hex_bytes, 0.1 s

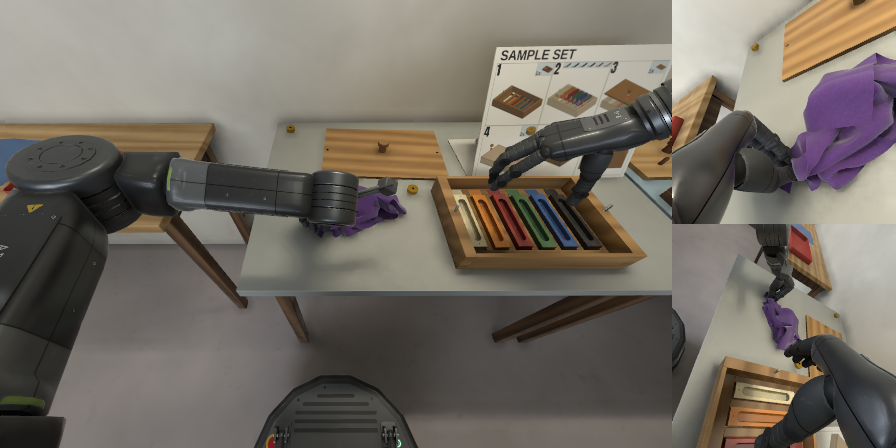R 327 295 290, 0 100 0, -94 0 34, 96, tips 15 -12 123, 21 106 124, 4 107 125, -13 107 121, -28 103 103. L -28 451 341, -1 100 1, 35 1 -94, 0, tips 15 -36 126, 21 -52 126, 4 -49 126, -13 -47 122, -27 -49 110. Base. Head 0 43. Camera 468, 0 80 60, 100 0 0

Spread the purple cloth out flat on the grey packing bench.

7FC80280280080080000080080080080080080080080080080080080080080080080980274F7FC7FD857FFF800800800800800800800800800800800800800800800800800800800800
